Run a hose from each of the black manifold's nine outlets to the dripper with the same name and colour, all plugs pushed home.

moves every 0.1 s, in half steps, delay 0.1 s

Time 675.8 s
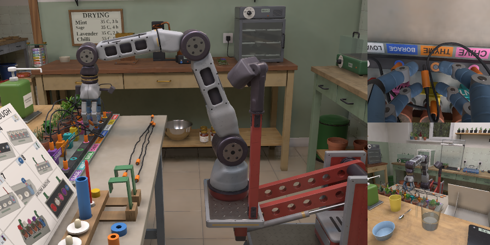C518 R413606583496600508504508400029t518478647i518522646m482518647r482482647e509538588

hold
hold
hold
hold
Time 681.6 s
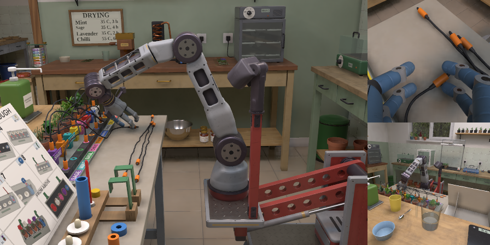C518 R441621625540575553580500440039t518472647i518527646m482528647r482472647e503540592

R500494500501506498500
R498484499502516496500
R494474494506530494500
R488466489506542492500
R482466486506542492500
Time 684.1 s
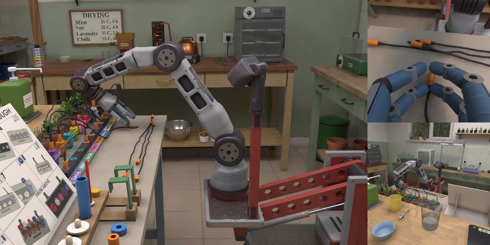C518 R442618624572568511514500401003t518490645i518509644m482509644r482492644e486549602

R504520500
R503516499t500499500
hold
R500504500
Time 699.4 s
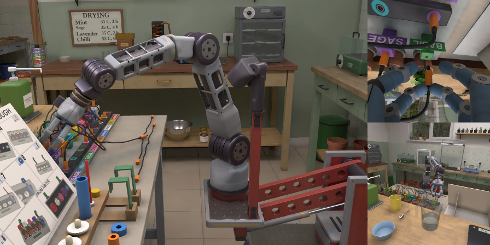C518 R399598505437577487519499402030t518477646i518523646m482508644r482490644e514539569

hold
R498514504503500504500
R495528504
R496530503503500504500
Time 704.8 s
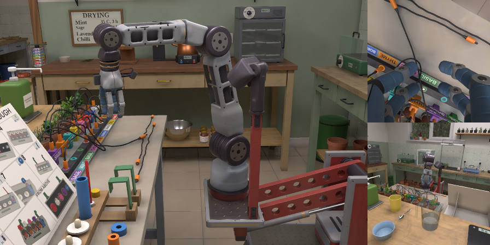C518 R441589550501599515547512413028t518477646i518522646m482521646r482478647e525534582

R544550605534482441500t500508499i500492498m500492498r500508498
R540560600531482442500t500496503i500513505m500513505r500487505
R534574590529484445500i500508503
R528580576528486451500
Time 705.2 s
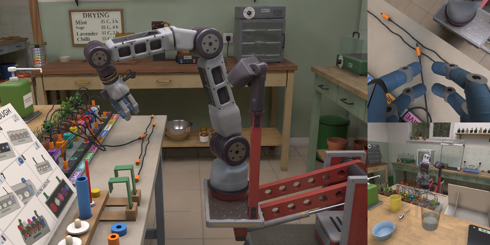C518 R451598572535586537562508422013t518484645i518512644m482512644r482488644e517536582

R516578551523488460500
R506564528516490470500t500499500
R502538510509494482500r500499500
hold
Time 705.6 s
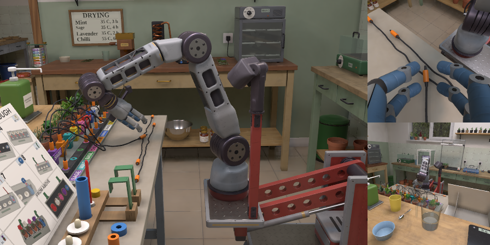C518 R456611583553567552569501428024t518480647i518520647m482520647r482480647e507539579

hold
hold
R500504504503498499500t500504500i500496500m500496500r500504500
R500510509504496497500t500505500i500495500m500495500r500506500
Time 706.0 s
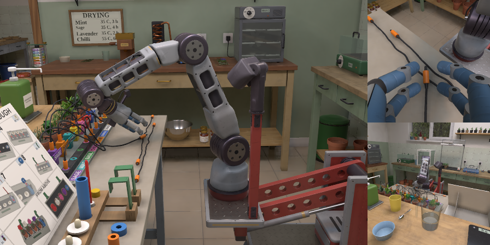C518 R456613584555564554570500429024t518480647i518520647m482520647r482480647e505540579

R502512510505496496500t500505500i500494500m500495500
R502512510505496496500t500501499i500498499m500498499r500502499
R501512507t500510496i500486494m500486494r500514494
R499512506504498497500t500501500i500498500m500499500r500502500
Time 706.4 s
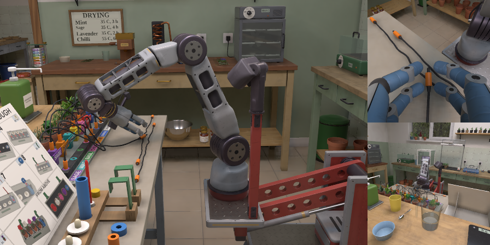C518 R456615586555561558572500431014t518484646i518515646m482515646r482485646e504540578

R500512504t500505498i500492497m500492497r500509497
R502514505503498499500t500512494i500482491m500482491r500519491
R503518504t500500501i500499500m500500501r500501500
R503522504t500505498i500492497m500491497r500509496
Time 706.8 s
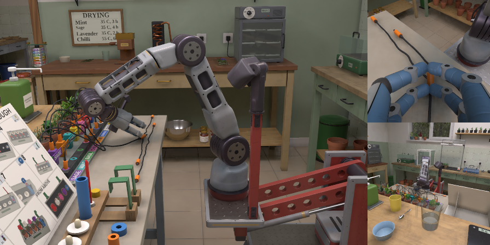C518 R456618587555559559573501432000t518492643i518504642m482506643r482495643e503541578

R504520502t500495503i500509504m500507503r500492503
R502516501t500496502r500493503
R502510501m500507503r500492503
Rm500505502r500494502
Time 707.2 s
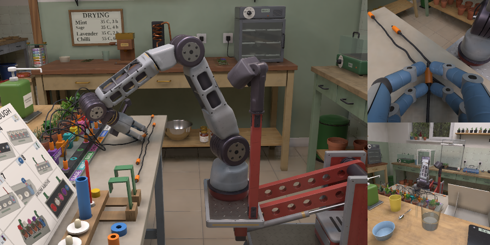C518 R457621587555559559573501432007t518488646i518511646m482510645r482490645e502541577

Rr500494502
Rm500506502r500494502
Rm500506503r500493502
Rm500507503r500493503
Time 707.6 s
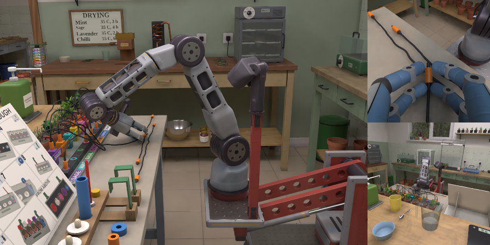C518 R457621587555559559573501432010t518487646i518513646m482510645r482489645e502541577

Rm500508503r500493503
Rm500508503r500493503
Rm500509504r500493503
Rt500495500i500505500m500499501r500501501
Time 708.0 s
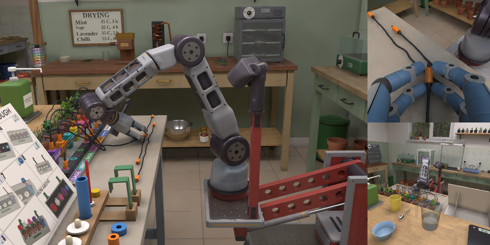C518 R457621587555559559573501432010t518487647i518513646m482511645r482488646e502541577

Rt500490500i500510500m500481490r500519490
Rr500519490
Rm500484491r500516491
Rr499514494
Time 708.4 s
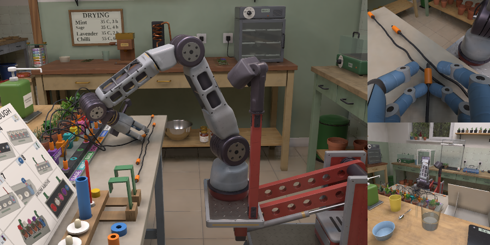C518 R457621587555559559573501432029t518477647i518522646m482508644r482490644e502541578

Rm500486493r499514494
Rr499514494
Rr499513494
Rr499513494
Rr498513494
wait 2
R498486499
R497468496
R495444488494504511500
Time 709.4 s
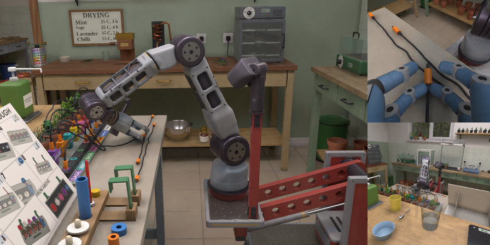C518 R457620587555559559573501432030t518477647i518523646m482508644r482490645e502541578

R491430479488508523500
R487422468481514540500
R480430460476520550500
R476438451472522557500
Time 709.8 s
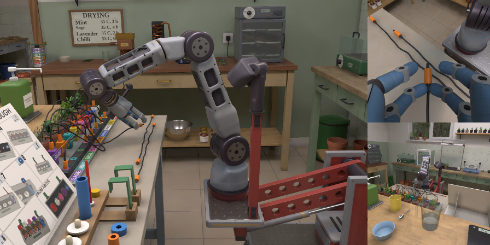C518 R454607582545574550567508426030t518477647i518523646m482508644r482490645e511538580

R470448446471522559500
R467458439473522560500
R461466436471522559500
R458476435472522557500
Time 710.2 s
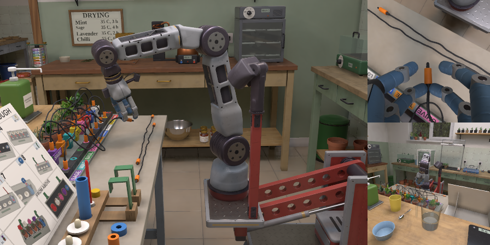C518 R447598570516595528549517415030t518477647i518523646m482508644r482490645e524534585

R453482434471522559500
R450494433471522559500
R445500432471522559500
R439514436473522560500
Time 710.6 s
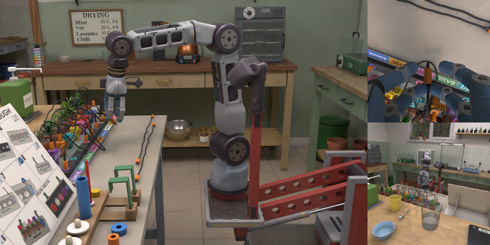C518 R436595556480597509528515405030t518477647i518523646m482508644r482490645e535532588

R436524441473522560500
R433536451474520557500
R435544461476518550500
R447544476480514542500
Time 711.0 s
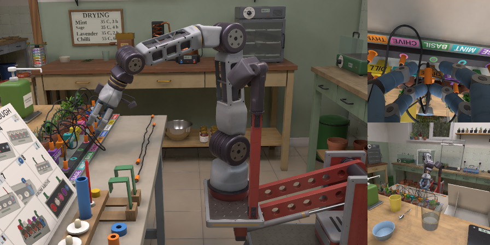C518 R422599545444583499509505401030t518477647i518523646m482508644r482490645e540532590

R464538487486508531500
R482524495493504517500
hold
R500502500499500502500
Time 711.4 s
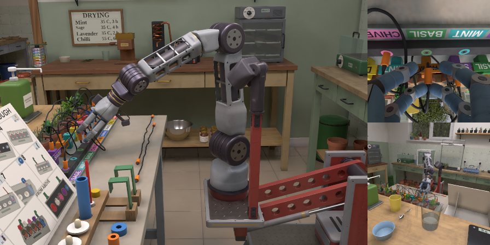C518 R415605542430571496503497400030t518477647i518523646m482508644r482490645e538532589

hold
hold
hold
R495518502504500502500
R490534502505500503500
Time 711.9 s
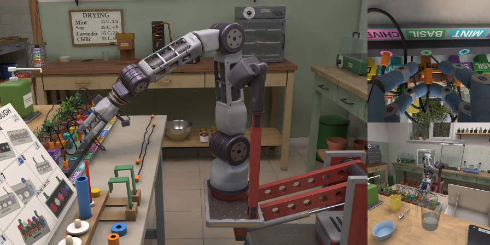C518 R415605542430571496503497400030t518477647i518523646m482508644r482490645e538532589

R492536502505500503500
R497522501
R500516500
R500516500
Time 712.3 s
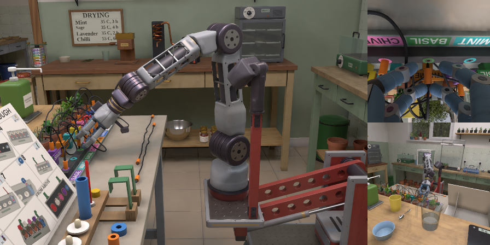C518 R414611542428570498503500400030t518477647i518523646m482508644r482490645e536532587

hold
hold
hold
R497498501
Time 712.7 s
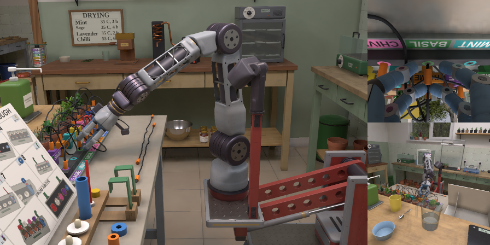C518 R414612542428569497504500400030t518477647i518523646m482508644r482490644e536532587

R497490501
R497482501
R498480499
R500486500
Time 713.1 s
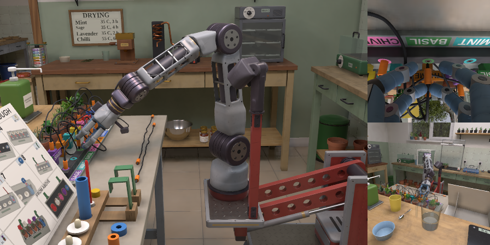C518 R414610542428570498503500400030t518477647i518523646m482508644r482490644e536532587

hold
hold
hold
R501506498
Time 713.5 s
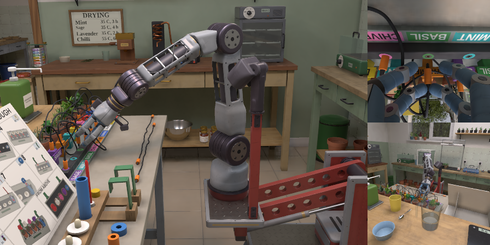C518 R414608542428570498503500400030t518477647i518523646m482508644r482490644e536532588

R501510498
R501514498
R502514501
R502516501
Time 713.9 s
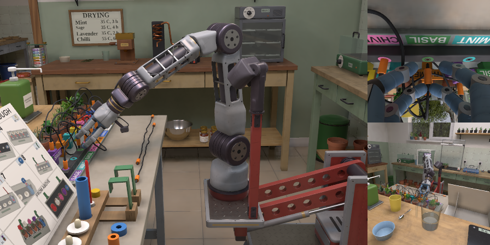C518 R414611542428570498503500400030t518477647i518523646m482508644r482490644e536532587

R500514500
hold
R500506500
R500504500
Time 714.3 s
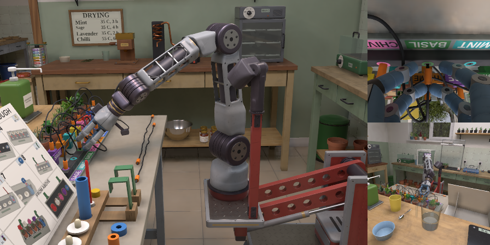C518 R414612542428570497504500400030t518477647i518523646m482507644r482490644e535532587

hold
hold
R500510500
R500518500
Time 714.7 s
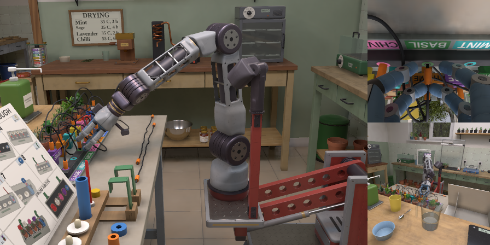C518 R414612542428570497504500400030t518477647i518523646m482507644r482490644e535532587

R500524500
R500530500
R500534500
R499536502
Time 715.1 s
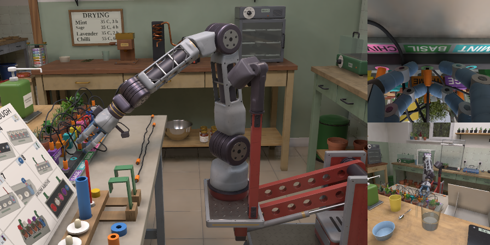C518 R414614542427569497504500400030t518477647i518523646m482507643r482490644e535532587

R499536502
hold
Rt500498501
Rt500497502
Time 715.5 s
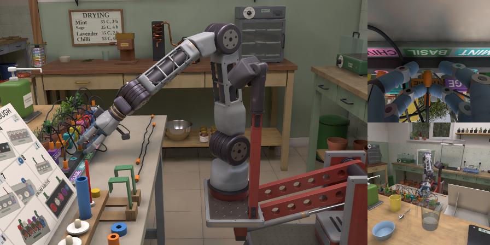C518 R415616542427568497503500400029t519478646i518523646m482507643r482489644e534533586

hold
R497518501
R497502501t499498500
R497494501
Rt498498499
hold
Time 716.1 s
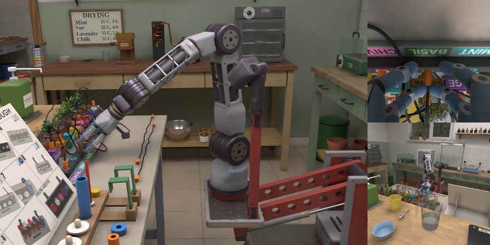C518 R415615542428570498503500400030t518477647i518523646m482507643r482490644e535533586

Rt500501500
hold
Rt501501500i500499500m500506503r500495502
Ri500501500r500496502
Rt501502500i500498500m500515503r500488502
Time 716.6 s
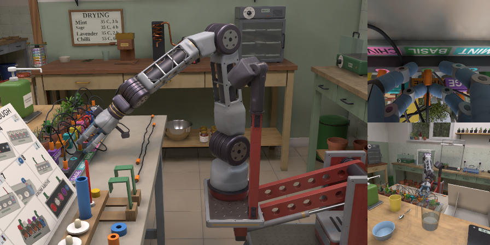C518 R415615542428570498503500400030t518477646i518523646m482508644r482489644e535533586

R500498500m500513502r500489502
R504496502m500508501r500493501
R517484502t500501500m500502500r500498500
R534470509r500501500
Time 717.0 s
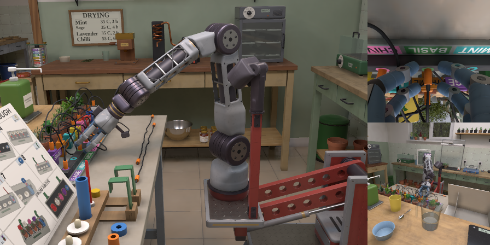C518 R415614542428570498503500400026t519479646i518521646m482521647r482478647e536532587

R557450526504496497500
R573442546509492491500
R580440572518486483500
R577448589526480473500
